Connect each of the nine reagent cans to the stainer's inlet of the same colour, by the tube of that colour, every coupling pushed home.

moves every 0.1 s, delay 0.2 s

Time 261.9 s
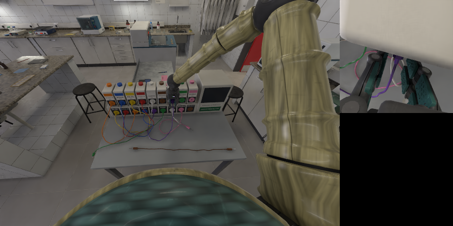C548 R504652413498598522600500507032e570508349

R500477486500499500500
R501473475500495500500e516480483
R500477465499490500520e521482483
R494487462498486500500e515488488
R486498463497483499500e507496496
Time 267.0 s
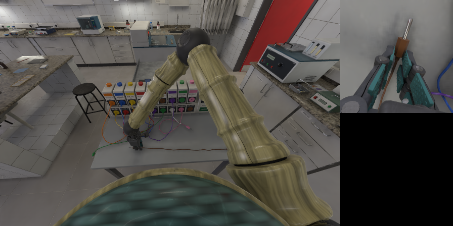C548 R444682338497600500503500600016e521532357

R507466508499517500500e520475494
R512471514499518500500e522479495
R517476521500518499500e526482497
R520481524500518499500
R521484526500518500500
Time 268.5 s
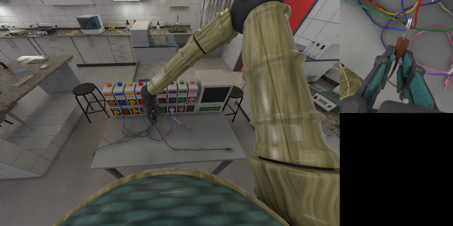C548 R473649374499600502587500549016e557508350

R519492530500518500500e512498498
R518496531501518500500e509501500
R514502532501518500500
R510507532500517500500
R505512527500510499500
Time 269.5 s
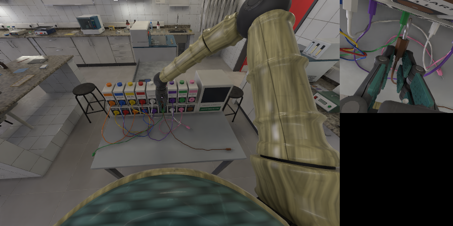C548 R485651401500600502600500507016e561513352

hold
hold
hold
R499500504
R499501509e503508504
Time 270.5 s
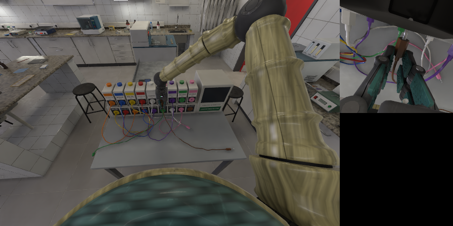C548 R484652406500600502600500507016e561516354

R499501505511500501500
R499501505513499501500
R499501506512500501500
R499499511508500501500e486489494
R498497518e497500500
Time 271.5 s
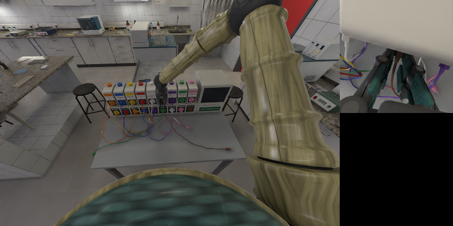C548 R484652413499598518600500507016e554512353

hold
R499499508
R499499503
R499498501e495493496
R499498500503500500516e496495497
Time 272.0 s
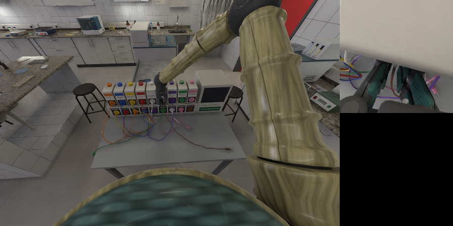C548 R484652412498598519600500507016e554510352

hold
hold
hold
R500499498
R501489493
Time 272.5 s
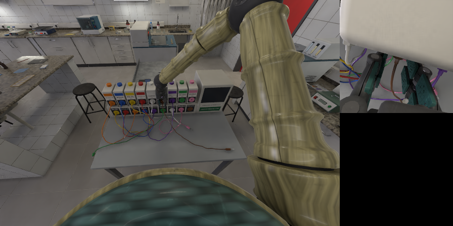C548 R484652412498598522600500507032e553509350

R501477485
R503472472499505500500
R507475460498510500520e500467477
R519486459498514500500e501470477
R532498462498517500500e503476480
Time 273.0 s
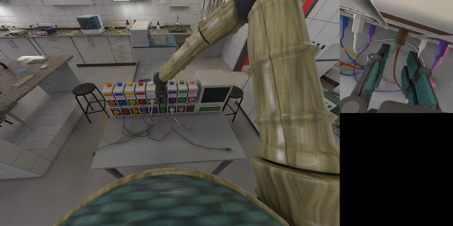C548 R485643403499598521600501502032e554497342

R540507468497518500500
R544511472497518500500
R546513474497518500500e507490490
R546513475497518500500
R546513476497518500500
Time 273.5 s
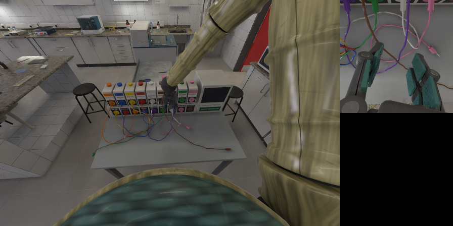C548 R505644384505598517596501471052e555486333

R546512477497518501500e506494494
R545513477498518501500e508496496
R546513476498518500500
R546512476498518501500
R545512476498518501500
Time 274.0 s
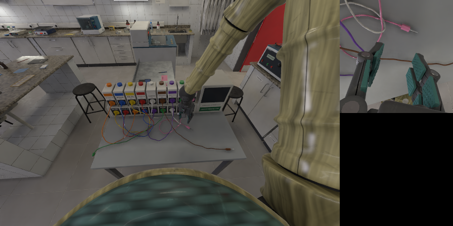C548 R533651370508599510578500437052e559483330

R545513476498518501500e507501501
R545513477498518501500e509503502
R545513477498518501500e509504503
R545512476499518501500e511505504
R545512476499518501500e513506505
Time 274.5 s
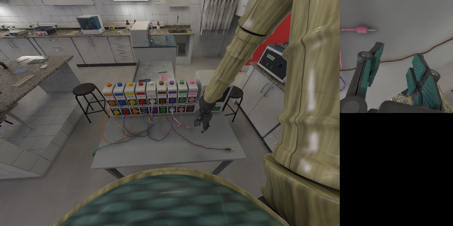C548 R556658358507600505554500416052e563483330

R545512477499517501500e516508506
R545514476499517501500
R545515476499518502500
R544518478499518502500
R540521480500516501500
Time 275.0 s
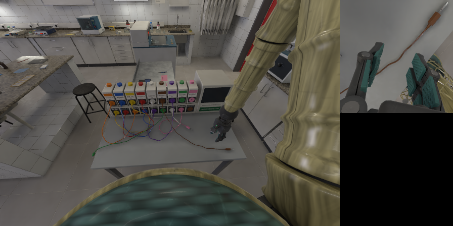C548 R581665345504600501523500403052e576489333

R526523486500510500500
R511520494500504499500
R502511499
hold
hold
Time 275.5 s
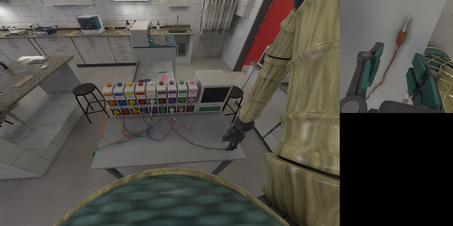C548 R596676338502600500503500400052e580499340

R500500499
R499502500500500500478
R499508500500501500500
R499515499500502500500e492517513
R500518499499502500500e490521516
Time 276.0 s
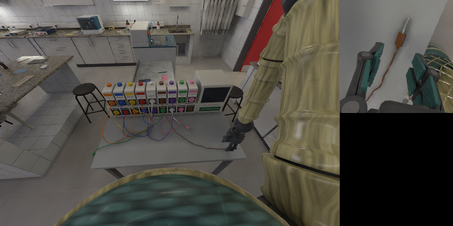C548 R596678338503600500502500400030e579501343

R500518500500502500500e489521516
R500518500e490522516
R500518499e491521514
R500513499500500500500e493516510
R500507500e496509506
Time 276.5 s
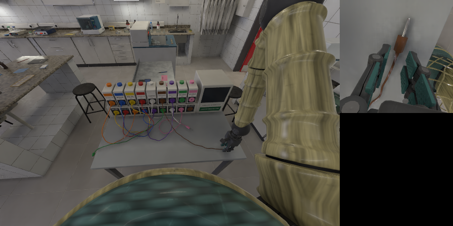C548 R596687338503600500500500400030e573513351

R499502500e499503502
Re499502501
hold
R500500500500500500470
hold
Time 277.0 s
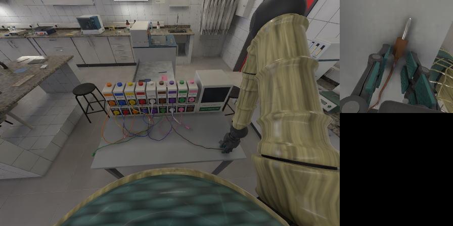C548 R595690338503600500500500400030e572515353

hold
R500499500
hold
hold
hold
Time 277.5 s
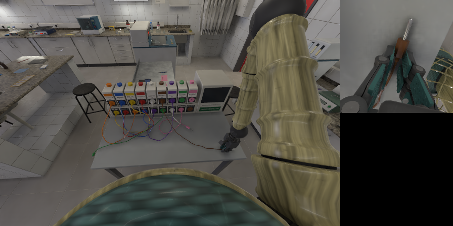C548 R596690338503600500500500400016e573515353

R499491501
R497482503500499500500
R494476508500493500500
R490475514500487500500
R487480521500484500500
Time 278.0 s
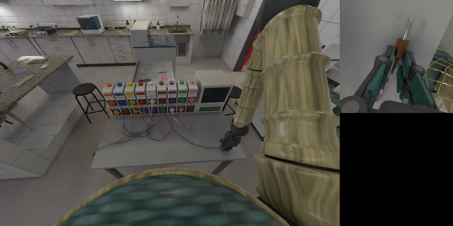C548 R594684339503600500504500400016e575508348

R486488525500483500500
R486494527500482500500
R486496528500482500500
R485496528500482500500e529499490
R485496527500482501500e535502490
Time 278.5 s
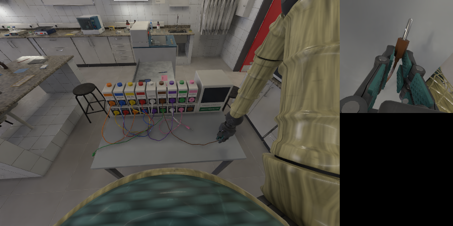C548 R586677354503600501540499408016e582500341

R486496527501482501500e534505492
R485496527501483500500e531508494
R484497527500482500500e527511496
R484497527500482500500e522512498
R484497526501482500500
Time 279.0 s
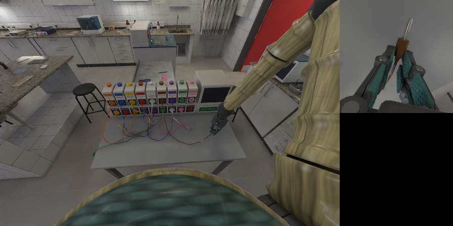C548 R578675368502600501566499425016e599503337

R483498525501482501500
R480498525500482501500
R479498524500483500500
R478500522501483500500e502514508
R476500521501482500500
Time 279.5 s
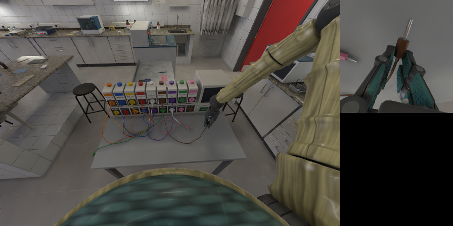C548 R567674383501600502589500454016e606510339

R475501518500482500500
R474502516500482501500
R473503516501482501500
R473503516501482500500e493514511
R475504518500482500500
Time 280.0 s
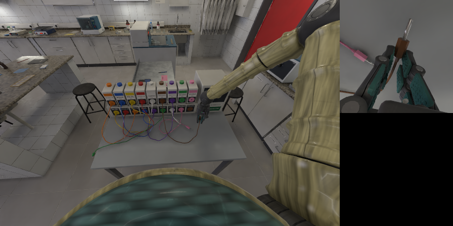C548 R555675392500600503599500484016e604518344

R478504520500483500500
R484504521501490501500
R490504519501497501500
R496502512
hold
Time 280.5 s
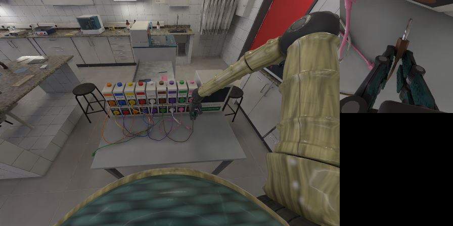C548 R544678403499600503600500507016e600526350

hold
hold
R499499504500500499500
R500498509
R500499511e503507502
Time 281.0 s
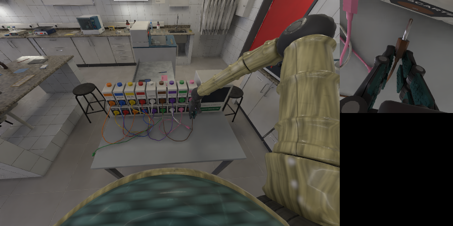C548 R544678405500600503600500507016e600527350

R499499512
R499500511501500500500
R499500510503500500500
R499501506507500500500
R499501505511500501500
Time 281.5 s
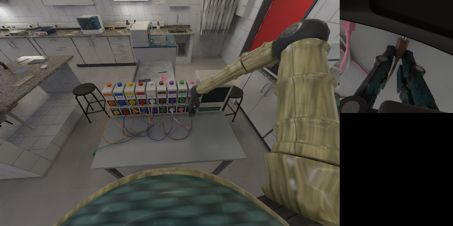C548 R544678410500600504600500508016e599529352

R500500504513500501500
R499500505512500501500e471479500
R499498509
R499496515503500500500
R499497520
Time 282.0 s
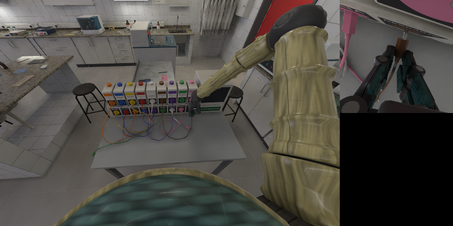C548 R544679412499598520600500507016e590522352

R498497525
R498497521
hold
hold
R499497509
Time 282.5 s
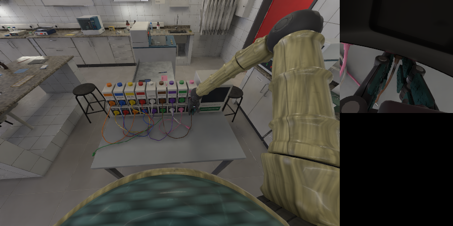C548 R544679415499598519600500507016e592525353

R500497503
R500497501
R499497500503500500516
R499497500
hold
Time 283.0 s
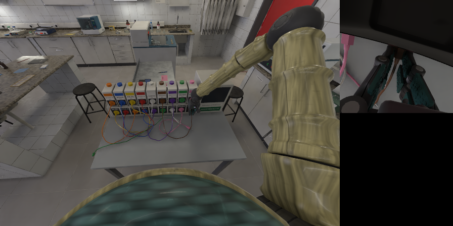C548 R544679414499598521600500507019e590522352

hold
R500498499
R500487494e507491493
R500476489500499500500
R500472488500494500500
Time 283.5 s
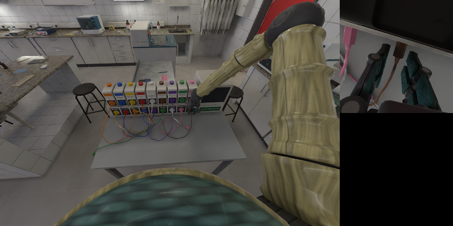C548 R544676413499598522600500507032e590519350

R500475489499489500520
R500483492499486500500
R501489494499483500500e530505490
R500490495498481500500
R499490495498481500500
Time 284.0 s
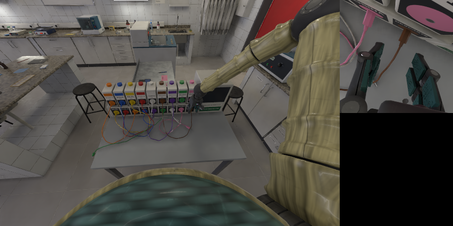C548 R544664408494598520595500532052e601514343

R500490495499481499500
R500490494499482499500
R499489494499482500500e524509491
R500490494499481500500e524511491
R500491495499481500500e521510492
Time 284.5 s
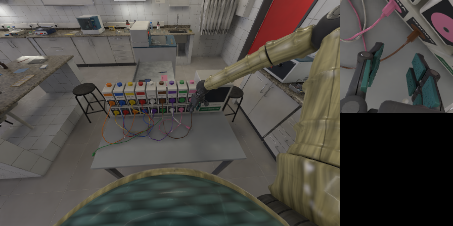C548 R544658405488598514578500563052e615518339

R500490495499482499500e518508493
R499490495500482499500
R499490494500481500500
R499491494499481499500
R499491494499482499500
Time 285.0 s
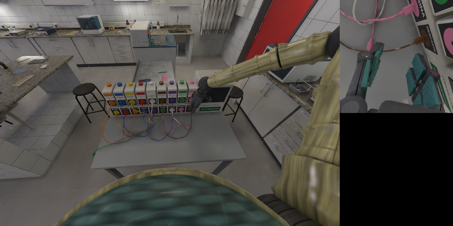C548 R544653402485598509550500587052e625523335

R498491494499482499500e511507495
R498490494500481499500
R498490494500481499500
R497491494499482499500
R496492493499482499500
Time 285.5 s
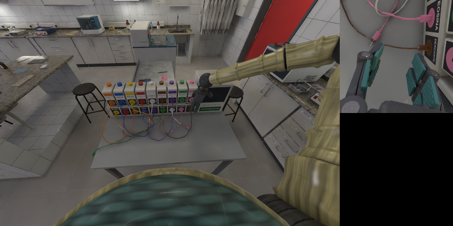C548 R543648399485599503520500598052e629525332

R495492493500481499500e505505499
R495492493500481499500
R494493493500482499500
R492494494500482499500
R491495494500481499500
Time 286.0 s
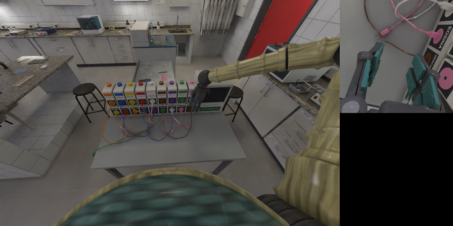C548 R541644395487599497481500598052e630526332

R490497494500481499500
R490499494500482499500e497505505
R490501495500482499500
R491503496500482500500
R491504496500482500500
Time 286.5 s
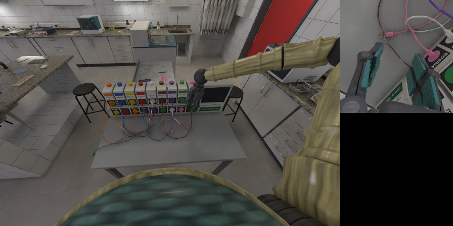C548 R536643392490599493447501585052e628528335

R492506496501482499500
R493508496501481499500
R494509497501481499500e496509507
R495510498501482499500
R497510498500482500500
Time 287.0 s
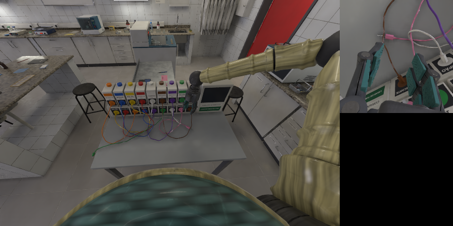C548 R532646391494600492423500564052e625531338

R497510499500481500500
R497510499501481500500
R497510499501482500500
R498511499501482500500e498509505
R499511499501481500500e498509505
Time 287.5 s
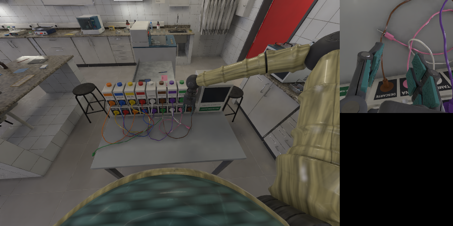C548 R531652390497600491406500533052e622534342

R499511499501481500500e497508505
R499510499502482500500e498508504
R499510499502482500500e497507504
R499510500501482500500e498507504
R499511500501482500500e498508504
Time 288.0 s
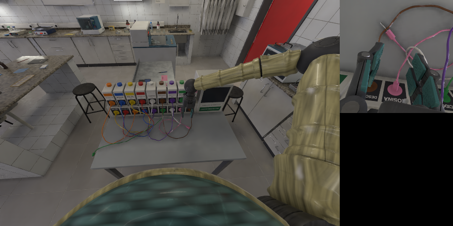C548 R530659390500600493400500494052e621539344

R500511500501481500500e499508503
R500511500501481500500e499507503
R500510500501482500500e499507503
R499511499501482500500
R499511500501481501500
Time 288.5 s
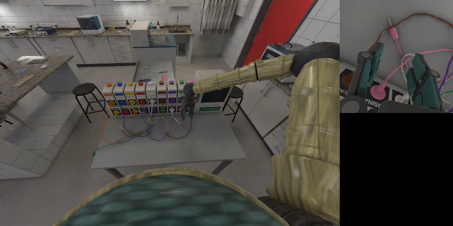C548 R530665390502600495409500459052e620543346

R500510500501483501500
R501506500501490500500
hold
R499499499
R499499499500500500500
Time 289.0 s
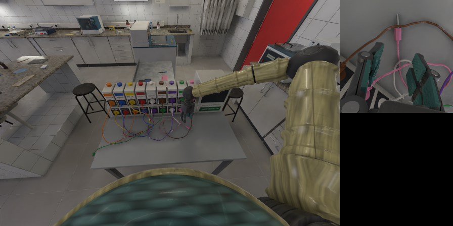C548 R530669390502600497419500442052e619545347

R500501500500498500500
R500505500500492500500e501506501
R500510500500487501500e501510502
R500516500500490501500e500511503
R499518500501496500500e496511505
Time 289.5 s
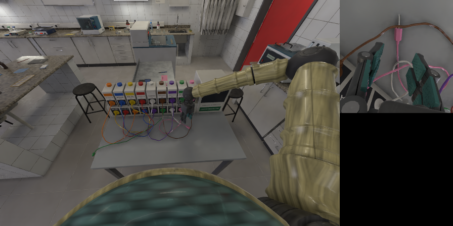C548 R530671389502600497426500433052e620547347

R499513499e498507503
R500504500500500500500e499502501
hold
hold
R500507499501496501475
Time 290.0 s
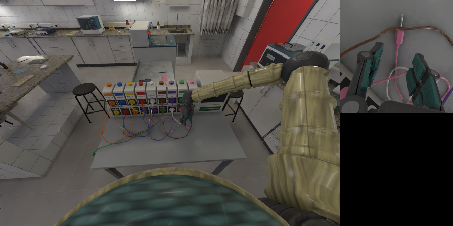C548 R530676390502600498428500430052e619550349

R501515498502492502500
R502518497502491502500
R502518497502491502500
R501518498e503514501
R500517499
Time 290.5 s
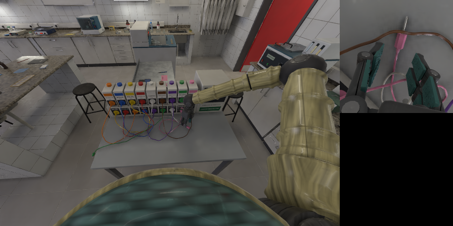C548 R531684388499600500438500422052e619554349

R499513500
R499507500
hold
R500501499
R500500500500500500473
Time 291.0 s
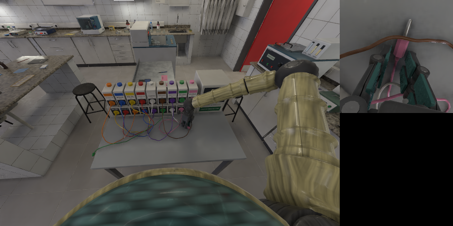C548 R531690388499600501439500421027e619558350

hold
hold
hold
hold
hold
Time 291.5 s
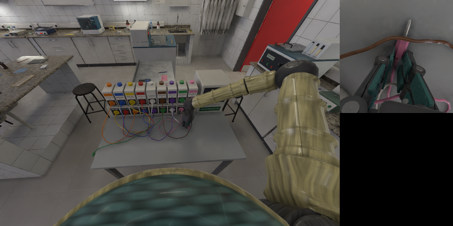C548 R531690388499600501439500421016e619558350

R494498504503500503500
R488496509505500506500
R486494510506500507500
R487492510505500507500
R491484507502500503500e504496497
R496476503499501499500e502489497
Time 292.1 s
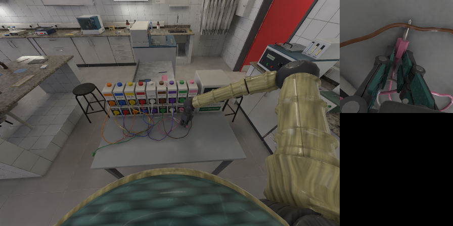C548 R526688392491599508439500421016e620558349

R498471500498507497500e500483497
R499470500498514497500
R501471499497517498500
R503472499497517498500
R505471499497517498500e502483494
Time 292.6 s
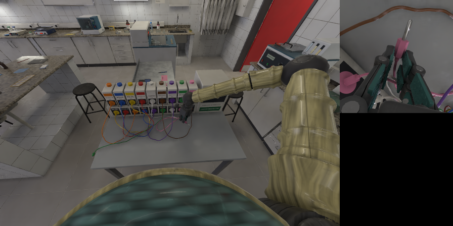C548 R525674393493600507428500431016e621549348

R506472498497517498500e504485493
R508472498497518498500e505485492
R509472499497518498500e506485491
R510473498497517499500e508486490
R510476498497516499500e508487490
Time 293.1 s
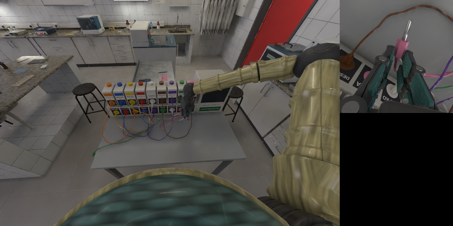C548 R529658392499600503409500458016e623540343

R506485498498510499500e503493495
hold
hold
hold
R500500500
